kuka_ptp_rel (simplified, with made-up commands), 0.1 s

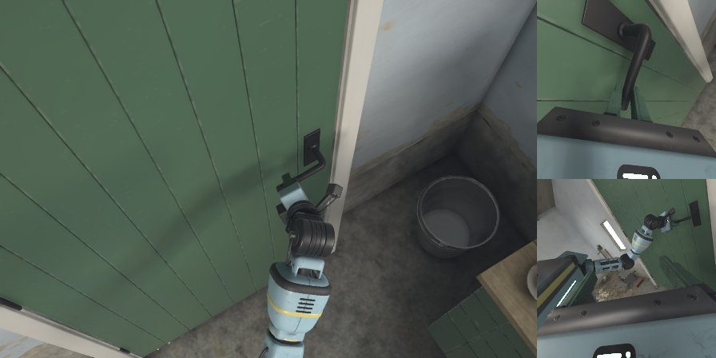R joints 75 41 -30 114 -54 58 -19, 438 -80 1191, -7 100 -7, 94 4 -34, 110. L joints 69 27 -8 81 2 -74 -45, 709 483 1010, 73 41 -55, -32 -51 -80, 16. Torso joints 430. Camera 237 339 2143, 38 15 -91, 26 -96 -5

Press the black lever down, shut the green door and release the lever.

R: PTP_REL {A1 -0.10, A2 0.14, A3 0.13, A4 0.24, A5 0.07, A6 -0.06, A7 0.04}
L: PTP_REL {A1 -0.47, A2 0.22, A3 -0.18, A4 1.66, A5 0.09, A6 -1.33, A7 -0.41}
L: GRIP(0.4)
